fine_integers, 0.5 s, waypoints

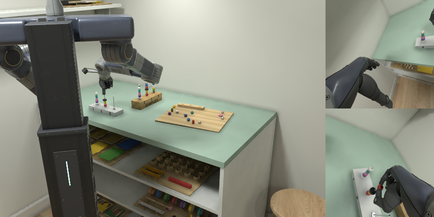R 597 -128 109, 3 0 -100, 100 -2 3, 5, tips 17 32 107, 18 60 108, 6 44 65, -10 42 58, -21 41 52. L 495 182 218, 0 0 -100, -100 0 0, 96, tips 15 12 123, 21 -106 124, 4 -106 125, -13 -107 122, -28 -104 102. Base. Camera -1185 -183 683, 92 -15 -36, -17 -99 -2
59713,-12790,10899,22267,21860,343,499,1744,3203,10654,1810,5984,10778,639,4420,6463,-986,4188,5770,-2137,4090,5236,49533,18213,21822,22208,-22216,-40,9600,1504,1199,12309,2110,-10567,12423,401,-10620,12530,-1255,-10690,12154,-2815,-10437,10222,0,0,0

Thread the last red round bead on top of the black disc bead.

59665,-12750,8300,22268,21858,342,0,1745,3428,10504,1862,5512,10617,636,4438,6529,-994,4205,5745,-2102,4092,5232,49551,18214,21812,22207,-22223,-23,9600,1504,1199,12309,2110,-10567,12423,401,-10620,12530,-1255,-10690,12154,-2815,-10437,10222,-5,7,1
